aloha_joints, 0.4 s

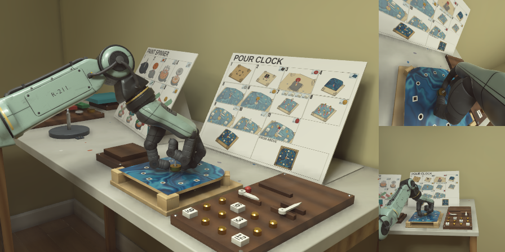R joints -17 9 103 -20 -81 31, 615 107 857, -1 0 -100, 96 -29 -1, 11, tips 22 35 128, 24 77 131, 8 54 76, -13 52 67. Torso joints 677. Camera 397 -686 1164, 29 93 -24, 95 -30 0
[-0.293, 0.158, 1.797, -0.346, -1.415, 0.546, 0.10, 0.022, 0.035, 0.128, 0.024, 0.077, 0.131, 0.008, 0.054, 0.076, -0.013, 0.052, 0.067, 0.677]

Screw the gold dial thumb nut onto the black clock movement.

[-0.145, 0.142, 1.817, 0.048, -1.313, -0.073, 0.09, 0.022, 0.036, 0.128, 0.024, 0.077, 0.130, 0.008, 0.053, 0.076, -0.013, 0.051, 0.068, 0.677]
